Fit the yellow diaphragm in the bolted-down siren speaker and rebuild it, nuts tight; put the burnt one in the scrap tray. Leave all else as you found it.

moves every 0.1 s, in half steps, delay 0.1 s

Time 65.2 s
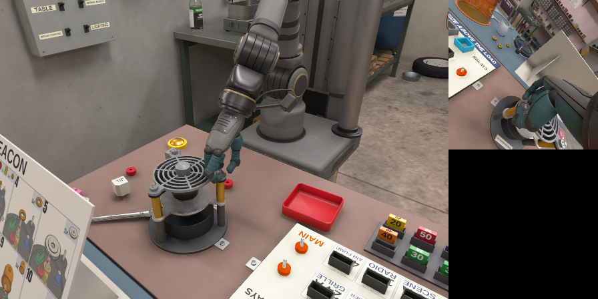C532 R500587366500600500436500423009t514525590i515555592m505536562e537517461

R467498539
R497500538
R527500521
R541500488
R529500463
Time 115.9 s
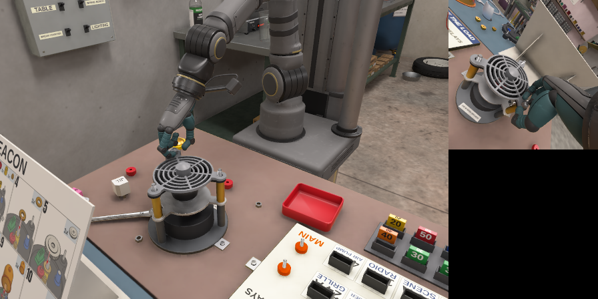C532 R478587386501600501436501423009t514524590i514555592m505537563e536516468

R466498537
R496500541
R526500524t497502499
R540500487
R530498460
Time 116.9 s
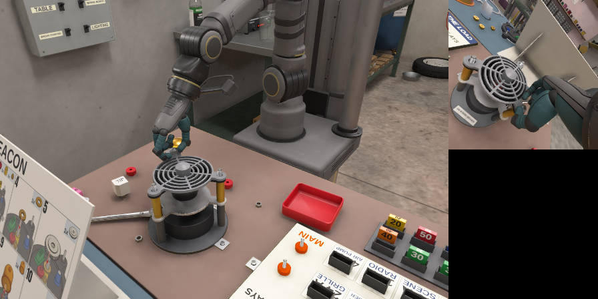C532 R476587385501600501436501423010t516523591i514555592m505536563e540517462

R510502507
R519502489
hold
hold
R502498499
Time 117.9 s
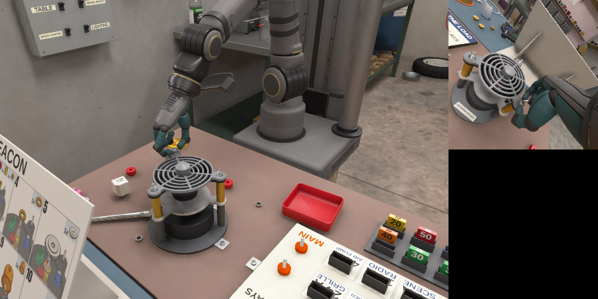C532 R476587387500600501436501423008t515525591i514555592m505536563e535516469

R477502521e497500508
R496502521e487502530
R524502509e487502539
R536498482e499500512
R528498459e522498466
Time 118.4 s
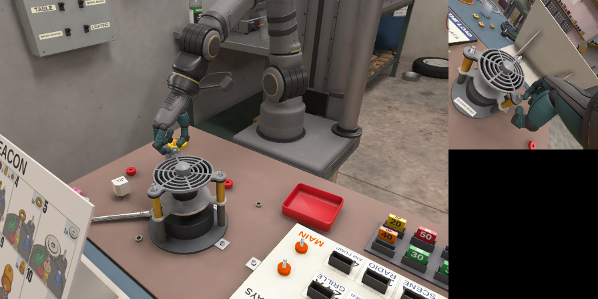C532 R476587390500600501436501423009t515525591i514555592m505537563e534517472

R501500458e541500429
R472498475e545504419
R456496513498500501500e520502465
R466498537e481498530
R498500540
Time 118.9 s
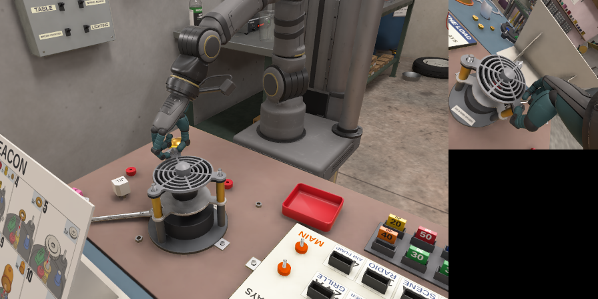C532 R475587386500600501436501423011t517522591i514555592m505537563e539517463

R528500523
R540498487
R529498461
R499500459
R470498476
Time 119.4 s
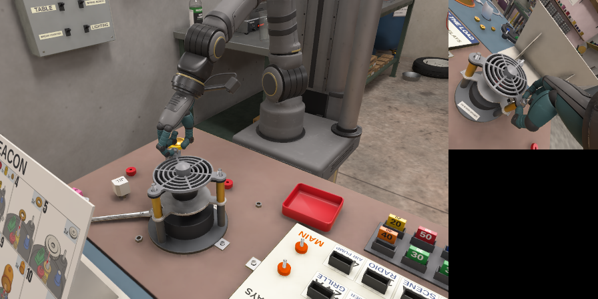C532 R478587387500600500436500423009t515524591i514556592m505537563e534516471

R457496511
R466496537
R498498540
R528500523t498503499
R540500487
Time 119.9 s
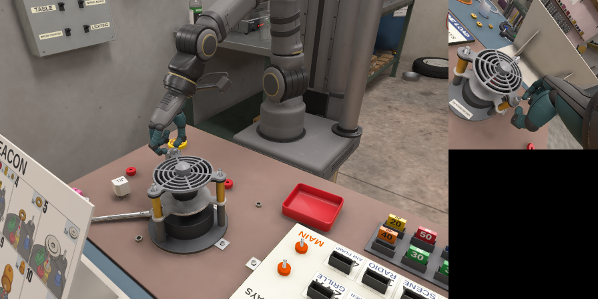C532 R474587389501600500436501423009t515524591i514555592m505536563e536516468

R530498460t500500499
R501500458
R470498476
R457494511
R466496537t500500501e479500531
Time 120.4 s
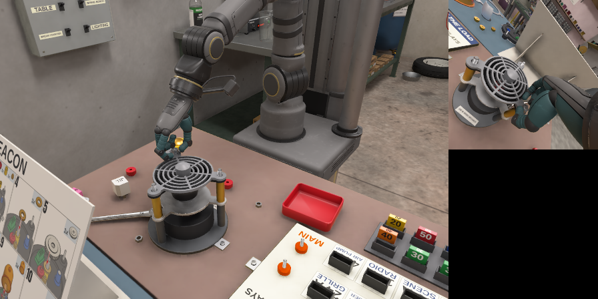C532 R476587385501600501436501423009t515524590i514555592m505537563e538516465

R498498540t498501500
R526500524
R538498487
R529498461
R501498458
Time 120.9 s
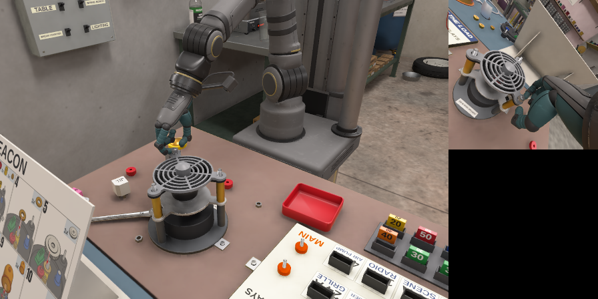C532 R477587389500600500435500424010t514524591i514557593m505537563e534516473

R470498476
R457496511
R466498537
R498498540
R528500523t498503499
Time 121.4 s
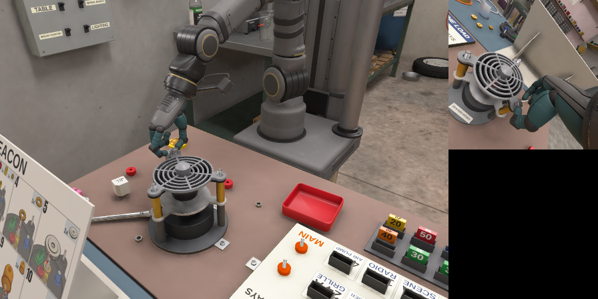C532 R474587388500600500436500423010t515523591i514555592m505536563e539516464

R540498487t500501500
R530498460
R501498458
R470498476
R455494511
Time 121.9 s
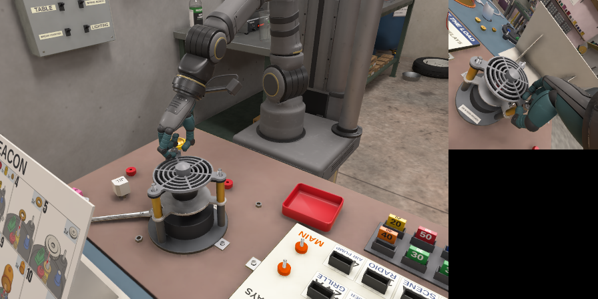C532 R478587385501600501436501423009t515525591i514555592m505537563e536516469

R464496538e479500531
R498500540e454498579
R528500523t497503499e458500582
R540498487t499501500e486500532
R530496460e516500473
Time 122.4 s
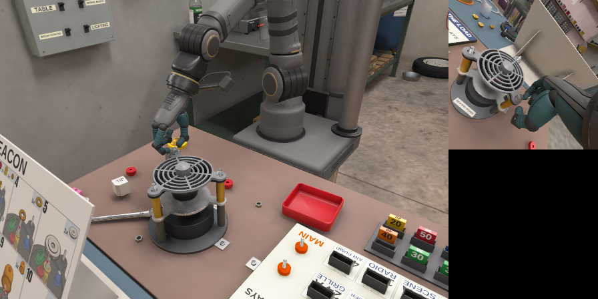C532 R476587390500600500436500423009t514524591i514555592m505537563e534516471

R499498459e539500430
R470498476
R457496512
R467498539
R498500540t498502499
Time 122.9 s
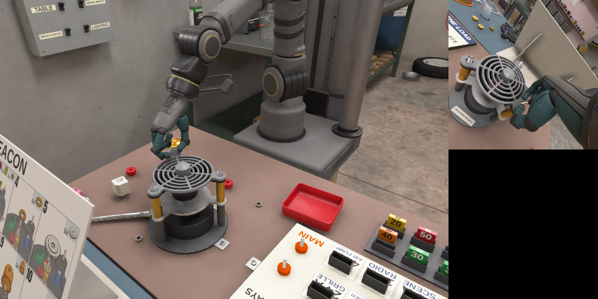C532 R475587386500600501436501423011t516522592i514555592m505537563e539517463

R528502523
R540500487t500501499
R529498461
R500498461
R468498477
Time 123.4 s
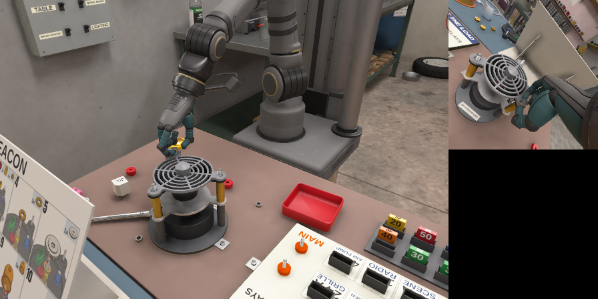C532 R479587387500600500436500423009t514525590i514556592m505537563e534516471

R457496511
R463496536
R488496527
R511500506
R519502489
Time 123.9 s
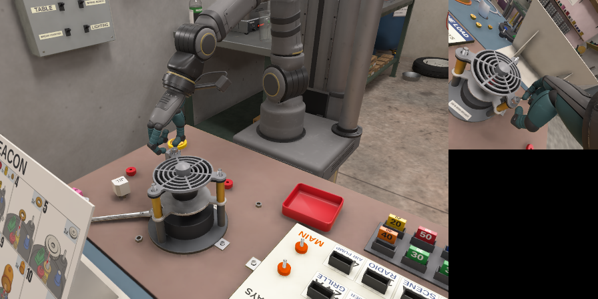C532 R473586389500600500436500423009t515524591i514555592m505536563e537516467

R515500489
hold
hold
hold
hold
R500500500500520500500
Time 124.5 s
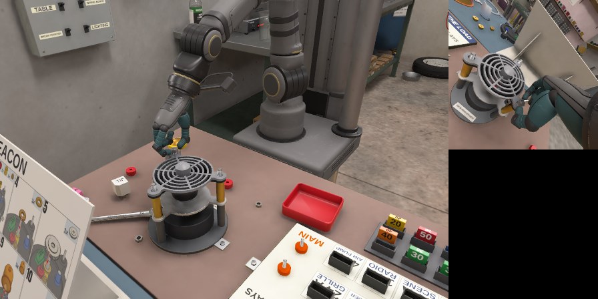C532 R476586387500600500436500423009t515524590i514555592m505536563e535516469

R500502500500542500500
R500502500500562500500
R498500501500566500500
R498498501499550503500
R498498501499530503500
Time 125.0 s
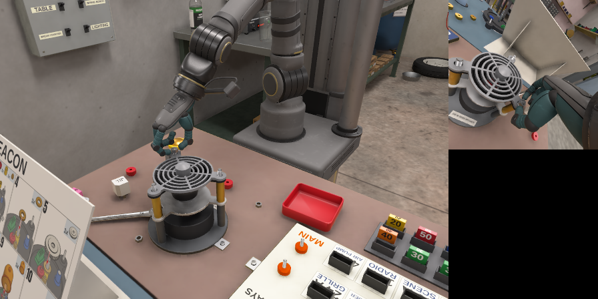C532 R476587387500600500418501442009t515524590i514555592m505536563e537516467

hold
hold
hold
hold
Rt500502500i500497500
Rt500504500i501495500
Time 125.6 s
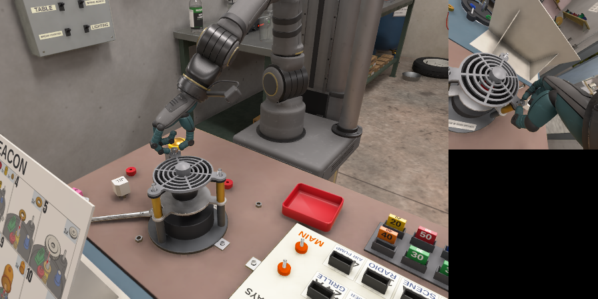C532 R476587387499600500412499453009t515524590i514555592m505536563e538516465

Ri501495500
Rt500503500i501494500
Ri500497500
Rt500498500i500498499
Rt500501498i500497497m500500498
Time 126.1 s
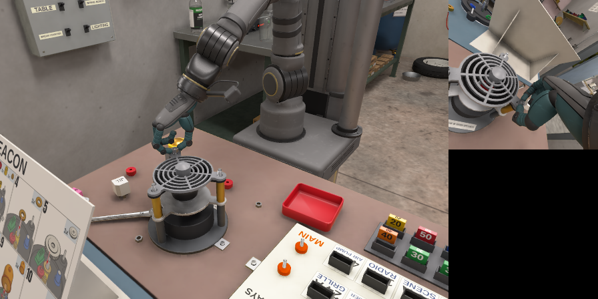C532 R476587387499600500412499453003t515528591i515550593m505536563e538516465

Ri501496497m500500497
Rt500503499i501495498
Rm500500497
Rm500500497
hold
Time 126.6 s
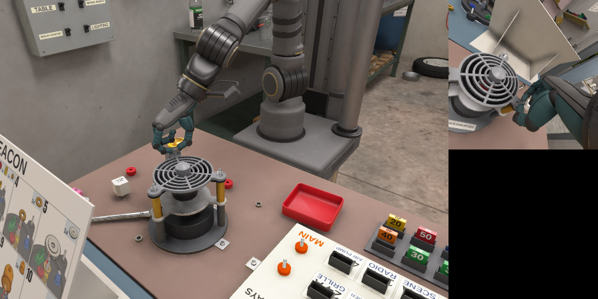C532 R476587387499600500411499453003t515528590i515549592m505537559e538516465

Rm500500497
hold
Rm500500497
hold
R500498500500502500500m500501498
R500498500499510498500
R500498500501544497500
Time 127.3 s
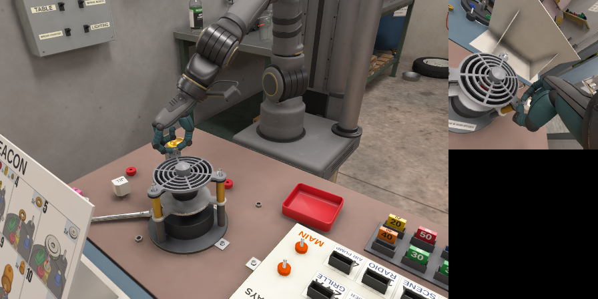C532 R476586387499600500411499454003t515528590i515549592m505537554e538516465

R501498502502582499500e542512427
R502498499500612500500
R503498501501618502500t501503499
R504500498501592502500
R502500499501552502500
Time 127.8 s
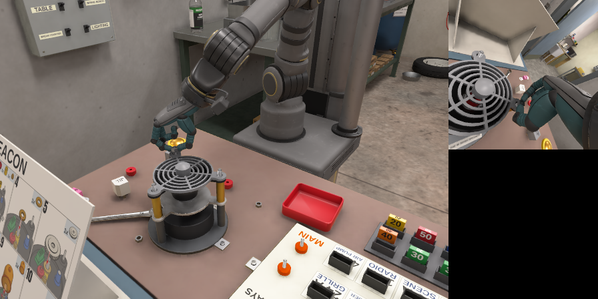C532 R476586388501600500400500510003t515527590i515549592m505538554e546519452

R500500500500486500500e492494517
R498500501500428500500
R498500501499386498500
R497500499500368500500
R499500498498366501500
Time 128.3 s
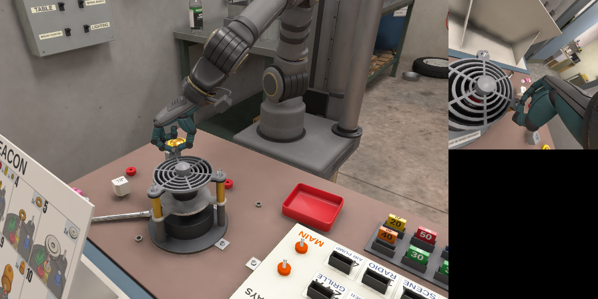C532 R476586388501600501401501486003t515528590i515549592m505538554e545519454

R499498498498370501500
R499496498498372501500
R497496499498372501500t500502499e393520578
R497498497498376501500
R497504497497382499500i501495497
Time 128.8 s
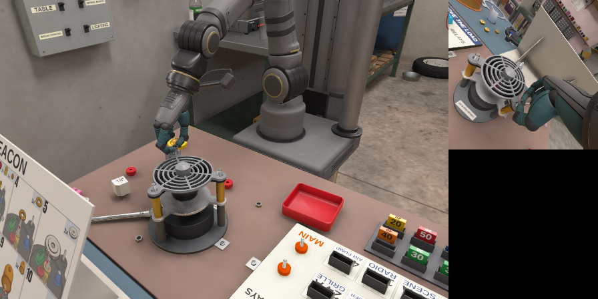C532 R476585387500600501448501415003t515528590i515549592m505538554e532517472

R497506497499402498500
R497500499500432500500
R497486499500460500500i500496499
R500468500
R498442501500494500500
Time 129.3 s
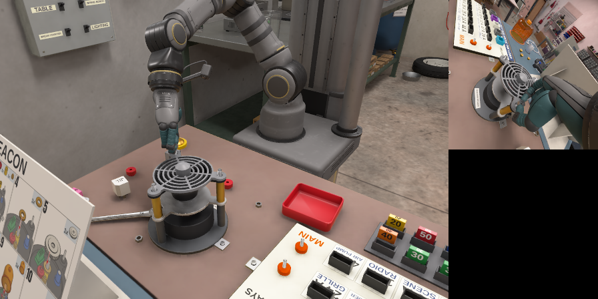C532 R476584387500600500499500400003t515527590i515548592m505538554e508527482

R497414499500504500500
R496394500500514500500
R495386498500526500500
R492394497500536500500
R491412495500544500500
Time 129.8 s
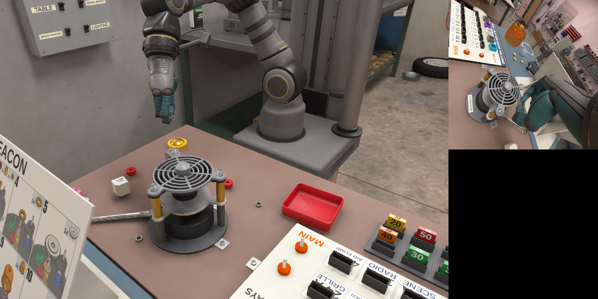C532 R475567387500600500492500400003t515527590i515548592m505538554e512525481

R489434496500548500500
R489454494500552500500
R489466494500552500500
R487476495500552500500
R488484497500552500500e546486471
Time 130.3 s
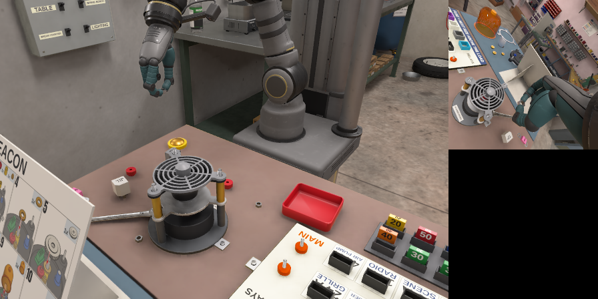C532 R473555386500600500460500408003t515527590i515548592m505538554e523519476

R488492497500548500500
R489498496498538501500
R492502497498524501500
hold
hold
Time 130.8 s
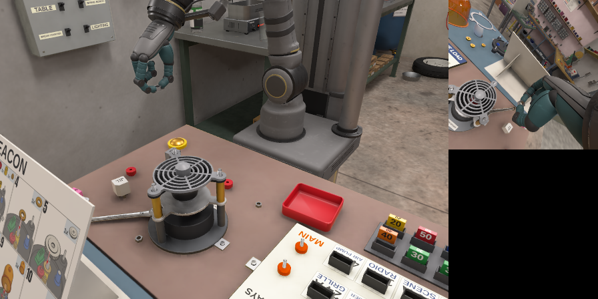C532 R472554385500600500437500422003t515527590i515548592m505538554e531517471

R498500501
hold
hold
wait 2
R499504498
R498510496e510500489
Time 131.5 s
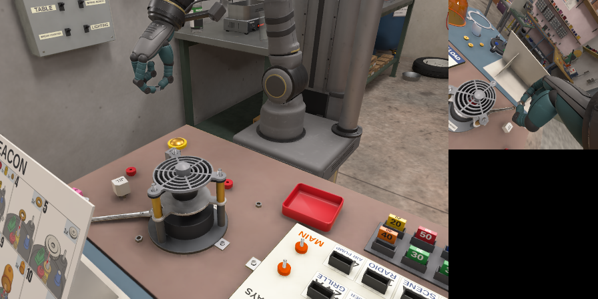C532 R471554385500600500437500423003t515527590i515548592m505538554e532517470

R498514496e517498484
R497514497e522498480
R497514497e518498481
R497514497e515500485
R498514496e510500489
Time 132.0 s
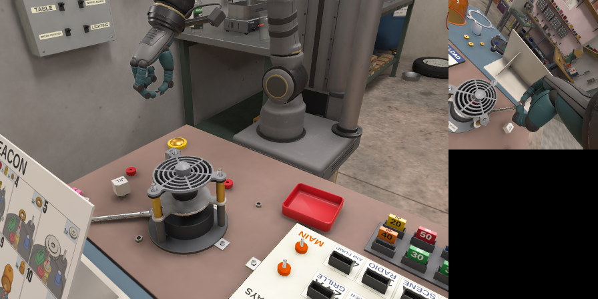C532 R471557385500600500437500423003t515527590i515548592m505538554e534517468

R498512496e507500490
R499510498e506500493
R499506498e506500493
Re505500496
R500498500
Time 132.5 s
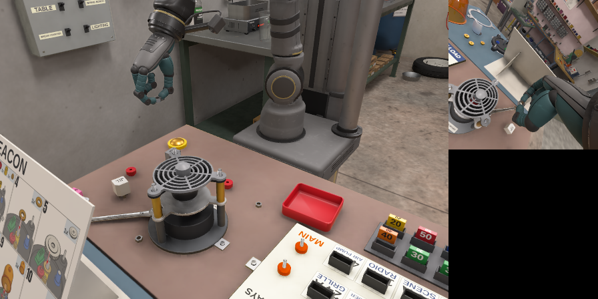C532 R471559384500600500437500423003t515527590i515548592m505538554e536517466

R501494502
R499490503
R499486503
R499484503
R500484504
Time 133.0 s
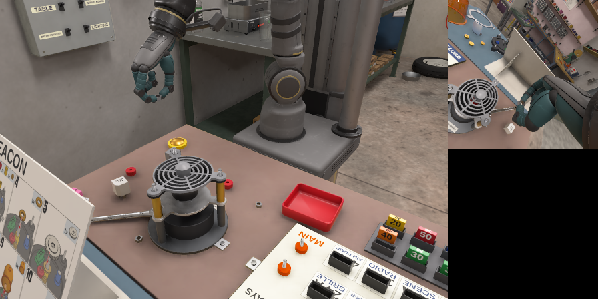C532 R472558384500600500437500423003t515527590i515548592m505538554e537517466

R500484504
R498486505
R497488503
R499490503
hold
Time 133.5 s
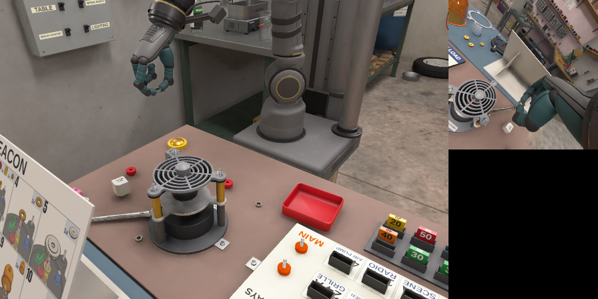C532 R472555385500600500437500423003t515527590i515548592m505538554e537516466

hold
R498498501
hold
hold
R511506504500492500500
R523516507502482499500
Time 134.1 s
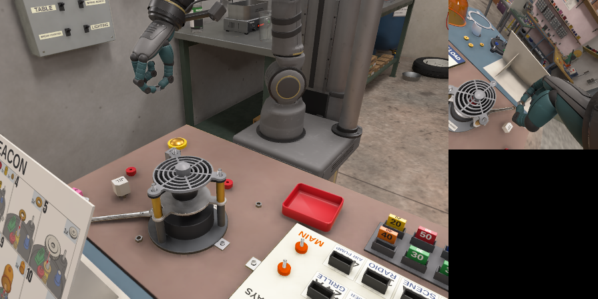C532 R472554385500600500437500423003t515527590i515548592m505538554e537516466

R541540513502470499500
R554564518502462499500
R562584521500456500500
R567594523500452500500
R568596525500450500500
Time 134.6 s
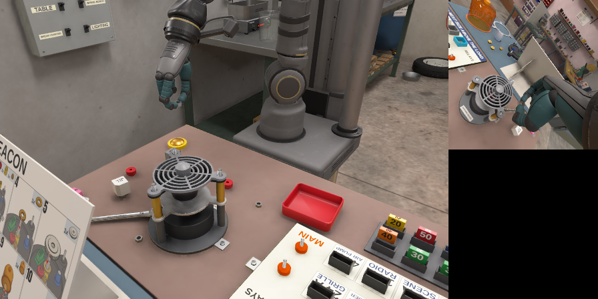C532 R481564388500600501455500411003t515527590i515548592m505538554e545516467

R568598525500450500500
R568598525499450498500
R570600524499450498500
R569600522500450500500
R569600522500448500500
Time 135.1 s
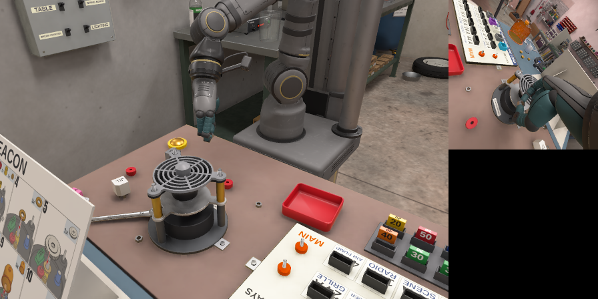C532 R495584393500600500487500401003t515527590i515548592m505538554e551516469

R569600522500448500500
R570600524502450499500
R567604523500452500500
R562606521500454500500
R547600516500464500500
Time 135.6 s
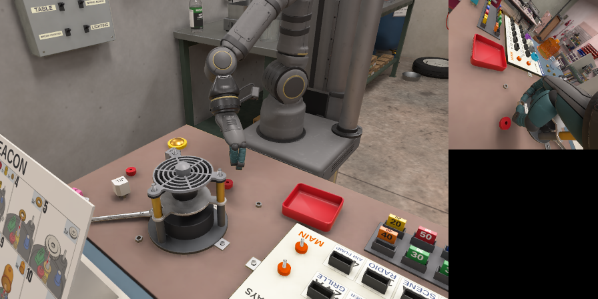C532 R508604397500600500521500402003t515527590i515548592m505538554e547516469

R529586511502476499500
R516564506
R506544504
R503524501
hold
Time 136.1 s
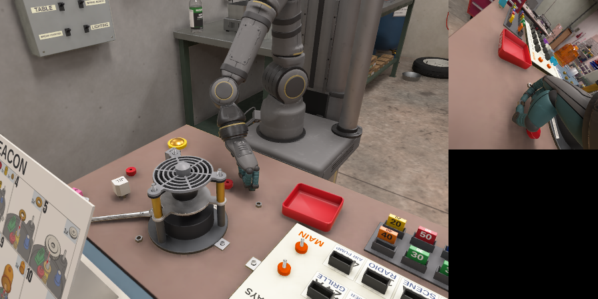C532 R513618399500600501534501406003t515527590i515548592m505538554e537516466

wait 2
R498500501
hold
Rt500502499i500497498
Rt500501500i500499500
Rt500499500i500501500
Rt500499500
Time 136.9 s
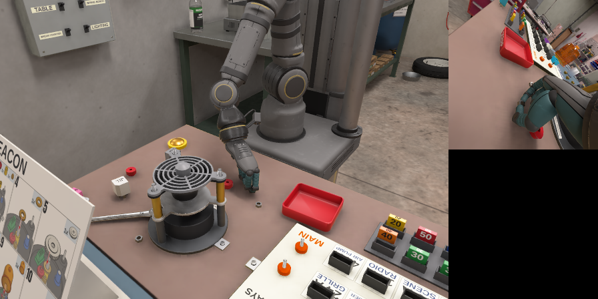C532 R513619399500600501534501406004t515527590i515548592m505538554e536517465

Rt500498500i500502500
Rt500497500i500503500
Rt500494501i499508499m500500501
Rt500496500m500499504
Rt500499500m500500505
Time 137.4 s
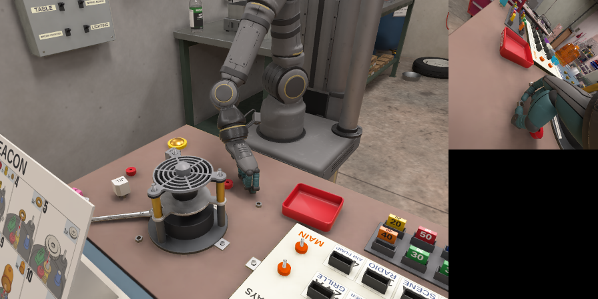C532 R513619399500600501534501406009t515523591i515552592m505538554e536517465

Rm500500505
Rm500500505
hold
hold
R498482501i500499500m500500501
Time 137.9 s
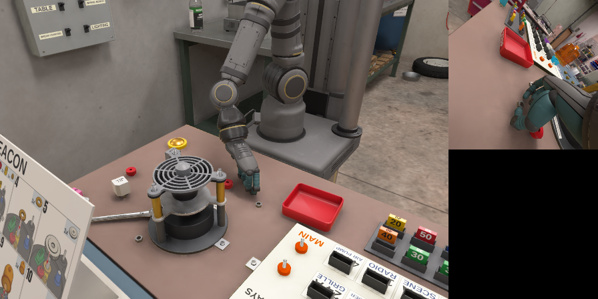C532 R513619399500600501534501406013t515522591i514558591m505537561e536517465

R497466499m500500501
R499452498
R500448500
R500460500
hold
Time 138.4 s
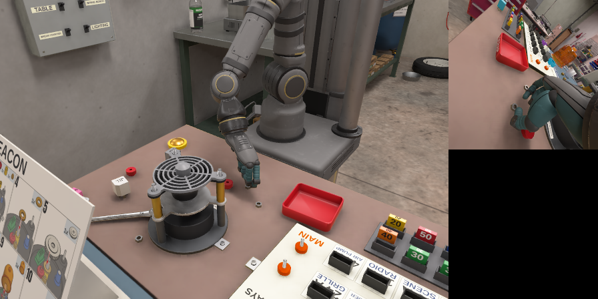C532 R513613399500600501534501406012t515522591i514557591m505537562e541516467

hold
hold
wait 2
Rt500499501i500501502m500500501
Rt500494507i499508509m500501510
Rt500483513i501519513m499509527
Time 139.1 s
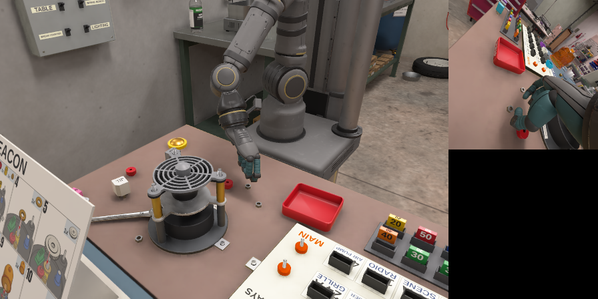C532 R513610399500600501534501406013t515522591i514558593m505537563e543516468

Rt501474512i504527511m499533540
Rt499473506i504522505m500550533
Rt498482501i505513500m501541518
Ri503505499m501525503
Rt499497499m501511499
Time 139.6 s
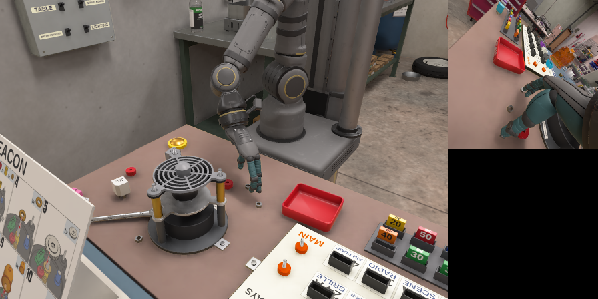C532 R513610399500600501534501406081t514491604i518587605m505582606e543516468

hold
Ri501501500
hold
hold
R497472499t500510501i500496501m500495500
R494442496500504500500t500515501i500490501m500489500
